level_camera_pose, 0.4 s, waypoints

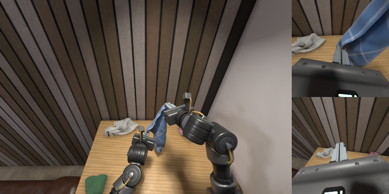R 103 397 443, -29 33 90, 94 -8 33, 2. L 7 628 456, 20 46 86, 96 10 -27, 2. Base. Head 0 38. Camera 1611, 0 62 79, 100 0 0
R526599361471533590594492533002 L502657364520546586596510473002 B500500500 E500500

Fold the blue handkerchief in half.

R538601362477529593593477530000 L498647364524543587588529462000
